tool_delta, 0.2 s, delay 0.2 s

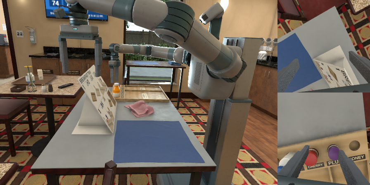R -182 349 1416, 0 100 -1, 28 1 96, 74. L -211 135 665, 0 100 0, -96 0 27, 128. Base. Camera 448, 1 30 95, 100 -5 0

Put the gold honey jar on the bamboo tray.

R542398505500500499527 L501501501500500500500 B500500500
